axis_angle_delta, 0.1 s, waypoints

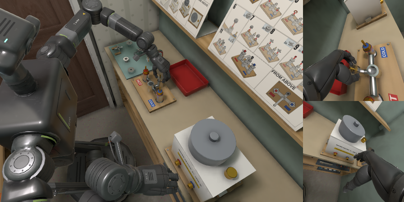R 362 -293 237, 0 0 -100, 100 0 0, 96, tips 15 -12 123, 21 106 124, 4 106 125, -13 107 122, -28 104 102. L 494 246 92, 0 1 -100, -70 71 1, 34, tips 15 -22 124, 24 -72 125, 6 -72 125, -10 -40 65, -22 -39 59. Base. Camera 347 -406 834, 8 56 -82, 99 -17 -2

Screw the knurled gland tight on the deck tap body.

right position: 0.0 0.1 -0.1; rotation: -0.59 -0.80 -0.05 0.2; thumb: 0.0 0.0 0.0
left position: 0.0 0.0 0.1; rotation: -0.01 0.00 1.00 23.8; gripper: 3.6; thumb: 0.0 0.0 0.0; index: 0.0 0.1 0.0; middle: 0.0 0.0 0.0; ring: 0.0 0.0 0.1; little: 0.1 0.0 -0.1
base: 0.0 0.0 0.0
